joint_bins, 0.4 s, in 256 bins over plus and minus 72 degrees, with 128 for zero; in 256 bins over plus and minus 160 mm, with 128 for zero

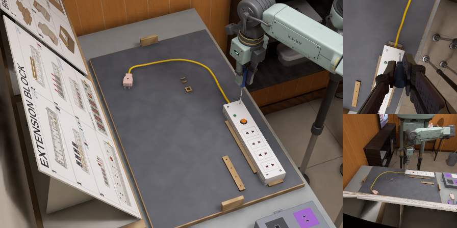R joints -77 112 65 133 57 89 9, 534 -2 158, 3 -5 -100, -94 -34 -1, 14. Torso joints 605. Base. Camera 972 861 1124, -17 -63 -76, -96 28 -2

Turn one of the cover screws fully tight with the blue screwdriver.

128 128 127 129 129 129 97 11 128 128 128 128
